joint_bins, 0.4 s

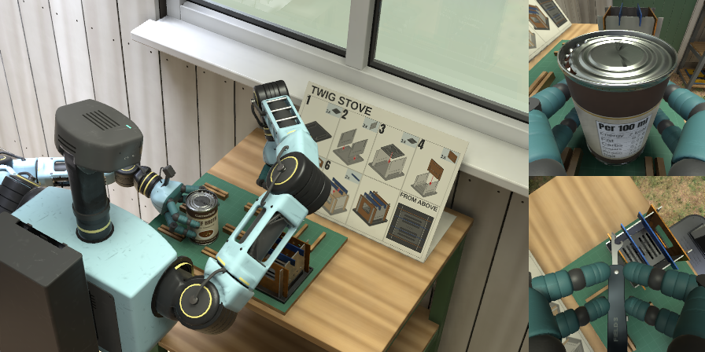R joints 126 14 -122 74 -57 110 80, 472 -165 198, -24 -42 -88, -84 54 -3, 9, tips 19 -12 109, 19 13 109, -19 14 109, -19 -14 109. L joints 37 60 -57 115 -49 39 -165, 414 38 66, 7 -96 -26, -100 -7 0, 64, tips 18 40 131, 19 -40 131, -19 -42 132, -19 42 131. Torso joints 580. Base. Camera -690 -845 1415, 64 41 -65, 56 -83 2

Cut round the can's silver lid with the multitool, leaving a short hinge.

128 113 151 138 147 94 180 21 128 128 128 128 128 128 128 127 127 128 129 127 128 128 128 128 128 128 128 111 128 128 128 128 128 128 128 128 128 128 128 128 128 128 128 128
